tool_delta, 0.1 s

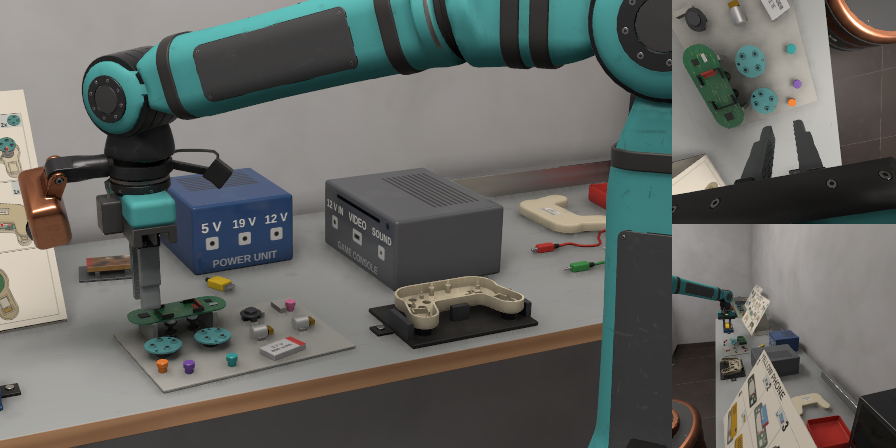R -205 446 1091, 0 100 1, 40 1 -92, 24. Camera 542, 0 32 95, 100 -1 0

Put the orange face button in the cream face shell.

R501508515499499477500
